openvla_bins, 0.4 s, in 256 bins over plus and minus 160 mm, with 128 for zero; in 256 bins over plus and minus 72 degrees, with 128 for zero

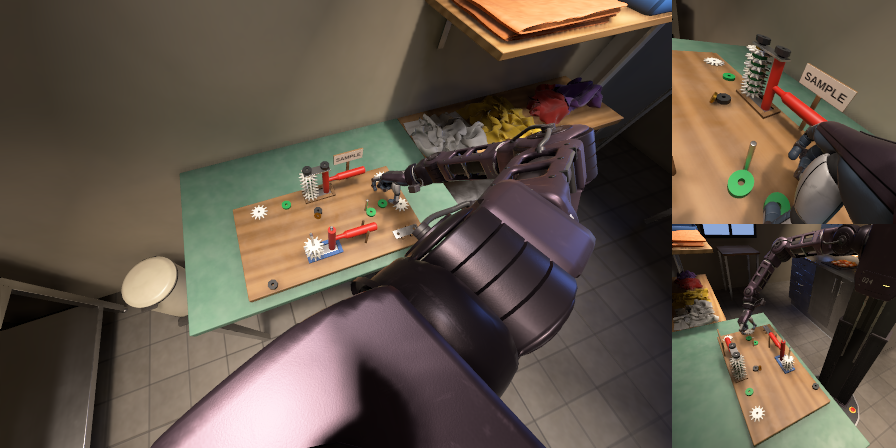R 146 -86 766, -25 66 71, -69 -63 34, 32, tips 13 9 92, 13 70 92, 5 36 62, -8 33 55, -18 33 50. Base. Head -39 62. Camera 712, 0 -47 -88

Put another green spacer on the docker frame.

139 132 153 128 133 138 101 128 128 128 128 128 128 128 128 128 128 128 128 128 128 128 128 128 128 128 128
